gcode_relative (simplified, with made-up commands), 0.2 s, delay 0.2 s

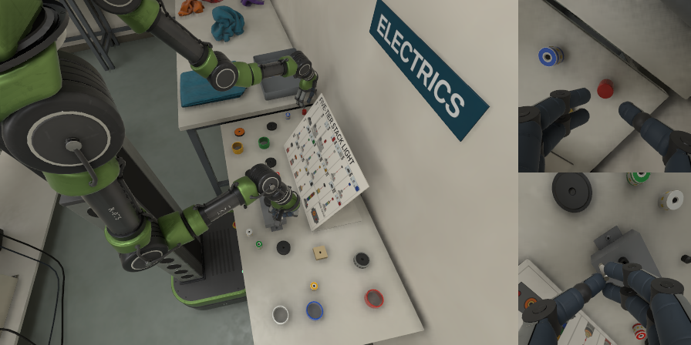R 375 -129 96, -8 11 -99, -89 44 12, 0, tips 0 -8 145, 12 8 147, -12 4 146. L 617 416 71, -8 -5 -100, 86 51 -9, 28, tips 0 23 145, 12 -22 146, -12 -22 146. Base. Camera 301 -519 947, 3 56 -83, 98 -18 -9

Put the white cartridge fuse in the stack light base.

T1 G91 G1 X-1.5 Y2.3 Z0.1
T2 G91 G1 X0.0 Y0.0 Z0.0 A0.0 B0.0 C0.0 S27.9
